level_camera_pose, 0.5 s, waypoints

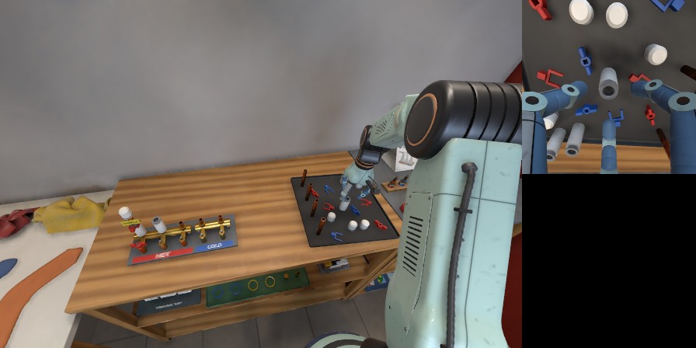R 339 602 496, -1 100 0, -95 -1 32, 57, tips 0 -36 147, 31 18 146, -31 18 147. Base. Head -11 45. Camera 1561, 0 71 71, 100 0 0
R585651374499600500405499532057t500500500i500500500m500500500 B500500500 E500500

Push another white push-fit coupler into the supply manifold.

R585655374500600500405500532047t500506500i496498500m505497500
